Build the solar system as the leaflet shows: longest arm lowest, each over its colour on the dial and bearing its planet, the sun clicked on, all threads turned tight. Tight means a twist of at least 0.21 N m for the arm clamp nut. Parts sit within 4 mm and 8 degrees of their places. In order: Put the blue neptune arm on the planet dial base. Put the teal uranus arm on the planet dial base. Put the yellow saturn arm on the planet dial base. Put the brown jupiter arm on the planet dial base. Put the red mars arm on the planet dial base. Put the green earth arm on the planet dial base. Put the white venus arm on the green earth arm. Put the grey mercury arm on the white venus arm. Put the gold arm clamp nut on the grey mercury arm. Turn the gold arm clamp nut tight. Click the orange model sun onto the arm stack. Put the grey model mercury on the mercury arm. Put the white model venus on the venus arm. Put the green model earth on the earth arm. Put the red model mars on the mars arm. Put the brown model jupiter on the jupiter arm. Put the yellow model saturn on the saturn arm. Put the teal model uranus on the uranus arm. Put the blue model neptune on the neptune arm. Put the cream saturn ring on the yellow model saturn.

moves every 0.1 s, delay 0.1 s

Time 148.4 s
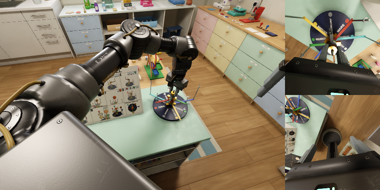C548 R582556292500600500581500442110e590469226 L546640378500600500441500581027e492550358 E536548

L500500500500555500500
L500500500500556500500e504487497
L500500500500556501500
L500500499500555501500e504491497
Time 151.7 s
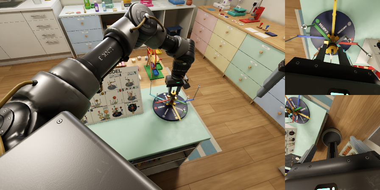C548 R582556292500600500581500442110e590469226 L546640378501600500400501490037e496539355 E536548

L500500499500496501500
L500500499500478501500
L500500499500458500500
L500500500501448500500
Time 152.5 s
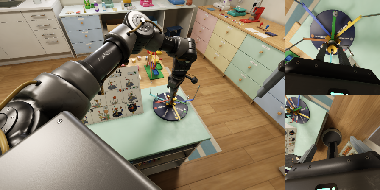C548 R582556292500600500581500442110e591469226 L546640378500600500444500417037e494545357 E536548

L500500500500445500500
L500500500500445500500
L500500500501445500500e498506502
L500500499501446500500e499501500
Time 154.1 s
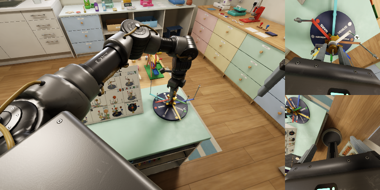C548 R582556292500600500581500442110e590469226 L546640378500600500555500583037e492550358 E536548

L499502500500448500500e500500501
L500499500500467500500
L500500499500487500500
hold
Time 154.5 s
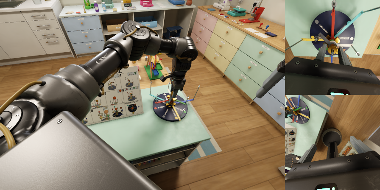C548 R582557292500600500581500442110e591469226 L546641378500600500492500600037e492551358 E536548

L500499500500500500479
hold
hold
hold
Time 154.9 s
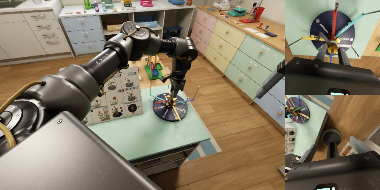C548 R582557292500600500581500442110e591469226 L546641378500600500490500599037e492551358 E536548

hold
hold
L500500499500504500500
L500500499500523500500
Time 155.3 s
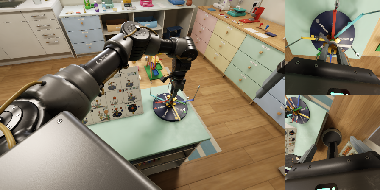C548 R582557292500600500581500442110e591469226 L546641378500600500490500599027e492551358 E536548

L500500499500543500500
L500500499500553500500
L500500499500556500500e505485496
L500500499500557501500
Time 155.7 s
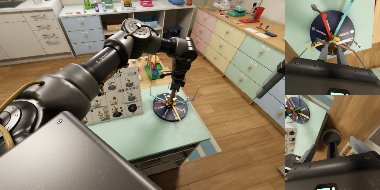C548 R582557292500600500581500442110e591469226 L546641378500600500538500592027e493549358 E536548

L500501499500557501500
L500500499500556500500e501495499
L499501499500557500500e500500500
L499500499500556500500e500500500
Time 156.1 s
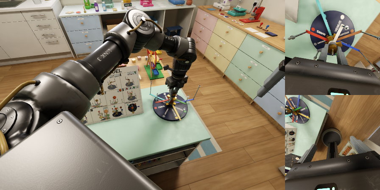C548 R582556292500600500581500442110e590469226 L546640378500600500594500535027e494543356 E536548

L499501499500557500500e502501499
L499501498500556501500e500500500
L499501498500557501500e499502501
L499501499500557501500e499503501
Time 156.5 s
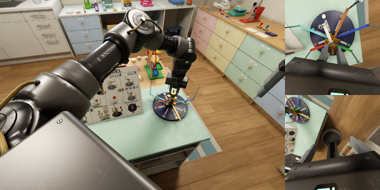C548 R582556292500600500581500442110e590469226 L546640378500600500590500457027e494543356 E536548

L498501499499556501500e499502501
L498501499500556501500e500501500
L498501499500555501500e500501500
L498501499500546501500
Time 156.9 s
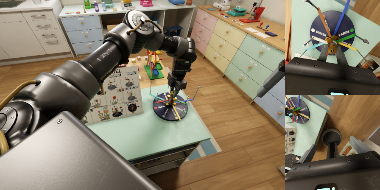C548 R582556292500600500581500442110e590469226 L546640378501600500531500405027e494543357 E536548

L498500499500535501500
L498500499500525501500e500499500
L498500499500519501500
L498500500500514501500e499504501
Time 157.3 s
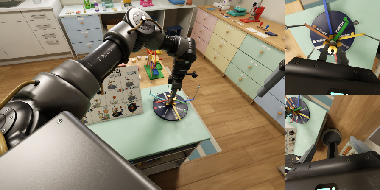C548 R582556292500600500581500442110e590469225 L546640378500600500478500402027e494542356 E536548

L498500500500510500500
L498500500500506500500
L498500500500504500500
L499500500500503501500
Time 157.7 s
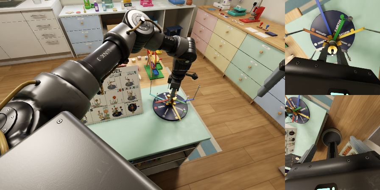C548 R582556292500600500581500442110e590469225 L546640378500600500465500406027e494543357 E536548

L499500500500503501500
L500500500500500500500
hold
hold
hold
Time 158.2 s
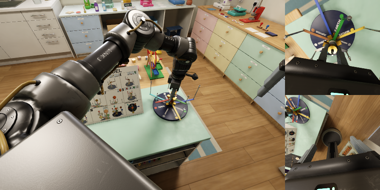C548 R582556292500600500581500442110e590469225 L546640378500600500463500407027e495543356 E536548

hold
L499500500500501500500
L499500500500503500500
L499500500500504500500
L500500500500505500500
L500500500500500500500
hold
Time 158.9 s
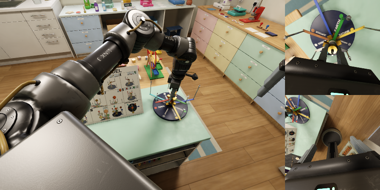C548 R582556292500600500581500442110e590469226 L546640378500600500461500408027e494543356 E536548

hold
L500500500500499500500
hold
L500500500500500500500
L500500500500502500500
L500500500500504500500
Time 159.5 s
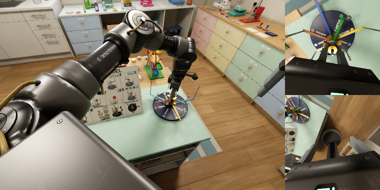C548 R582556292500600500581500442110e590469226 L546640378500600500462500407027e495543356 E536548

L500500500500505500500
L500500500500505500500
L500500500500499500500
hold
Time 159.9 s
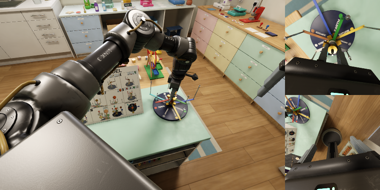C548 R582556292500600500581500442110e590469226 L546640378500600500459500409027e495543356 E536548

hold
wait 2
L500500500500501500500
L500500500500503500500
L500500500500505500500
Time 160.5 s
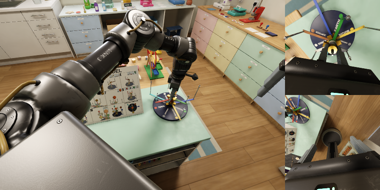C548 R582556292500600500581500442110e590469226 L546640378500600500460500408027e495543356 E536548

L500500500500506500500
L500500500500499500500
hold
hold
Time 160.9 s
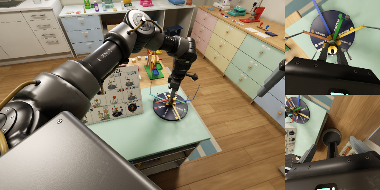C548 R582556292500600500581500442110e590469226 L547640378500600500459500409027e495543356 E536548

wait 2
L500500500500502500500
L500500500500504500500
L500500500500505500500
L500500500500506500500
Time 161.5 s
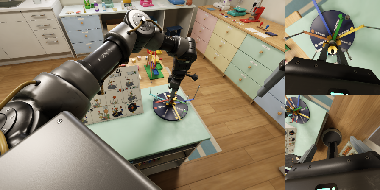C548 R582556292500600500581500442110e590469226 L546640378500600500458500409027e495543356 E536548

L500500500500499500500
hold
hold
hold
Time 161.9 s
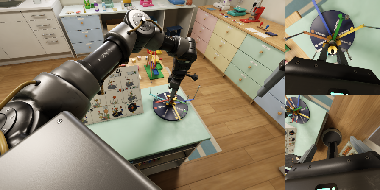C548 R582556292500600500581500442110e590469226 L546640378500600500458500409027e495543356 E536548

hold
L500500500500502500500
L500500500500504500500
L500500500500505500500
L500500500500505500500
L500500500500499500500
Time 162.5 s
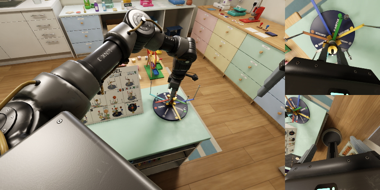C548 R582556292500600500581500442110e590469226 L546640378500600500456500410027e495543356 E536548

hold
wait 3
L500500500500501500500
L500500500500503500500
L500500500500504500500
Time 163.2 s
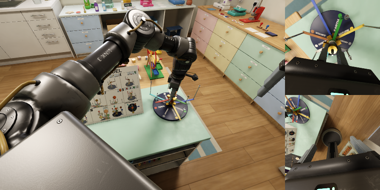C548 R582556292500600500581500442110e590469226 L546640378500600500457500410027e495543356 E536548

L500500500500505500500
L500500500500500500500
hold
L500500500500499500500
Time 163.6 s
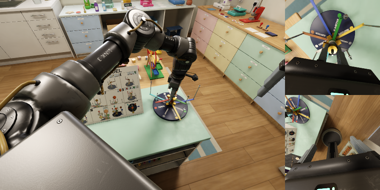C548 R582556292500600500581500442110e590469226 L547640378500600500455500410027e495543356 E536548

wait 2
L500500500500501500500
L500500500500503500500
L500500500500504500500
L500500500500505500500
L500500500500499500500
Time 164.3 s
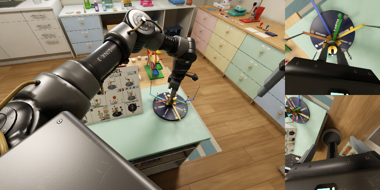C548 R582556292500600500581500442110e590469226 L546640378500600500455500411027e495543356 E536548

L500500500500498500500
hold
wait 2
L500500500500503500500
L500500500500505500500
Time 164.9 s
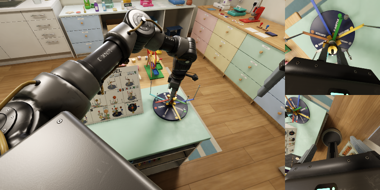C548 R582556292500600500581500442110e590469226 L547640378500600500456500410027e495543356 E536548

L500500500500505500500
L500500500500504500500
L500500500500503500500
hold
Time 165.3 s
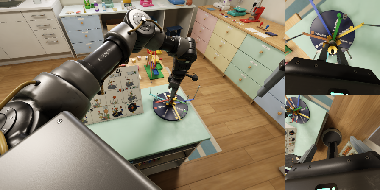C548 R582556292500600500581500442110e590469226 L547640378500600500453500412027e495543356 E536548

hold
L500500500500502500512
hold
hold
hold
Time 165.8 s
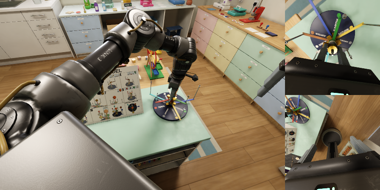C548 R582556292500600500581500442110e590469226 L547640378500600500452500412039e495543356 E536548

hold
hold
L500497500
L500493500
L499484500
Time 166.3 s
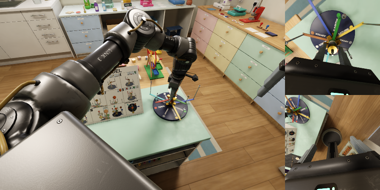C548 R582556292500600500581500442110e590469225 L547640378500600500451500413039e495542356 E536548

L499473499
L494463498500498500500
L486459494500494500500
L472463490500488500505
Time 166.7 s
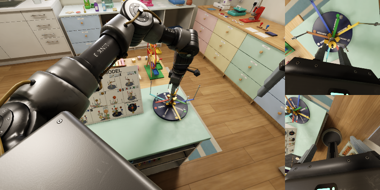C548 R582556292500600500581500442110e590469225 L546630377500600500452500412039e492535356 E536548

L459474485500481501500
L447485482500476502511
L439493479500473502500
L435497478500472503507
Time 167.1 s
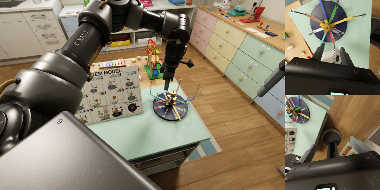C548 R582556292500600500581500442110e590469226 L530618372499600501475501403050e474526361 E536548

L434499477499471504500e444498506
L435502477499471504504e447499502
L436508478499471504500e450498499
L437516479498472504500e451505498
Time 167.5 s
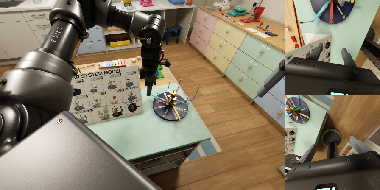C548 R582556292500600500581500442110e590469225 L504617363496600500515500401061e451526364 E536548

L440523480498473504500e454513498
L441529481498474504500e453522497
L443532482498475503500e453526494
L442533482497475503500e450528490
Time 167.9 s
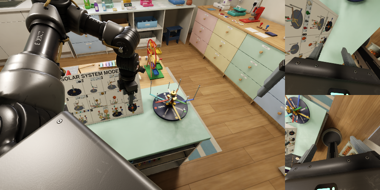C548 R582556292500600500581500442110e590469225 L479626355492600495551500414061e431530362 E536548

L442531482498475502500e445527485
L441527482499474502500
L440521481499473501500
L438515479499473501500e427534454
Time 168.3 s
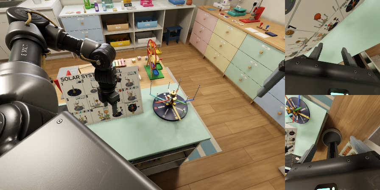C548 R582557292500600500581500442110e590469226 L455639347492599489579500438061e407542356 E536548

L439508478499473500500e427535441
L439504474498472501500e432532432
L440501470498471501500e442520428
L442500467497472501500e453503428
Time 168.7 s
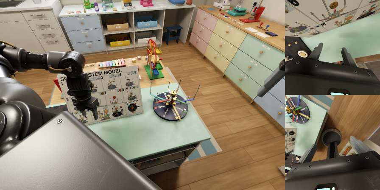C548 R582556292500600500581500442110e590469225 L430643338497599485597499474061e378555332 E536548

Re500501500 L443500463497472501500e461484428
Re499502500 L446500460497472501500e471470431
L448500457496471500500e481459436
L451501456496472499500e488460439
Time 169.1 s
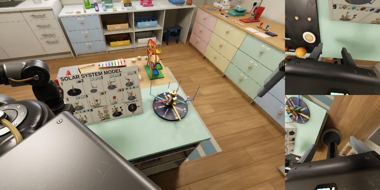C548 R582556292500600500581500442110e590469225 L406644323503598480599500515061e361551302 E536548

L452502454497472499500e492472434
L456502454498473499500
L459503455498474499500
L466506461499478500500
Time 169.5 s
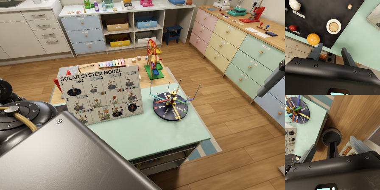C548 R582556292500600500581500442110e590469225 L386644304513597479585500553061e357539275 E536548

L475508470499483500500e503503463
L484508481500489500500
L492507491
L497504497
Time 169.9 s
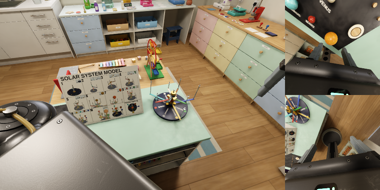C548 R582556292500600500581500442110e590469226 L375647292519597482569499573061e358538259 E536548

hold
hold
L501500500
L501500500500499500500
hold
